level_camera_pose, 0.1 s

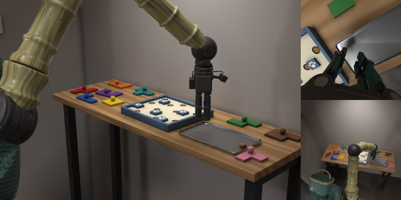R 176 533 1470, 0 100 0, -8 0 -100, 32. Base. Camera 597, 0 31 95, 100 1 0
R544633617500600500492500400032 B500500500

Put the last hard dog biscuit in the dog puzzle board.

R552633606501600500479500402032
